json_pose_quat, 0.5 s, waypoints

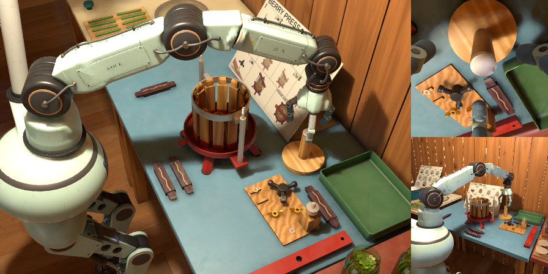R 606 -250 149, 0 1 -100, 47 -88 -1, 86, tips 0 -56 147, 42 24 146, -42 24 146. Base. Camera -53 -998 1136, 28 62 -73, 91 -42 -1
{"arm": {"position": [0.606, -0.250, 0.149], "rotation": [0.004, -0.971, -0.240, 0.001], "gripper": 0.086, "thumb": [0.000, -0.056, 0.147], "index": [0.042, 0.024, 0.146], "middle": [-0.042, 0.024, 0.146]}, "base": [0.000, 0.000, 0.000]}

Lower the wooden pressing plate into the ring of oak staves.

{"arm": {"position": [0.608, -0.254, 0.143], "rotation": [0.001, -0.971, -0.240, -0.001], "thumb": [0.000, -0.050, 0.147], "index": [0.040, 0.023, 0.147], "middle": [-0.040, 0.023, 0.147]}}
